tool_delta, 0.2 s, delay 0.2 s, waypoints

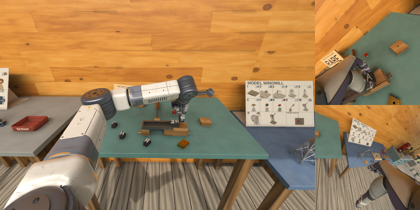R 475 150 135, 0 100 0, 67 0 74, 96, tips 15 -12 123, 21 106 124, 4 106 125, -13 107 122, -28 104 102. L 123 374 578, -1 100 0, 1 0 -100, 23, tips 15 -26 124, 24 -63 126, 7 -64 125, -10 -42 56, -22 -42 51. Head 42 28. Camera 482, 0 47 88, 100 0 0

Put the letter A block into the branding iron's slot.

R501499500500500501500 L507497522500501495486t503477493i498513496m499511496r500500500l500500500
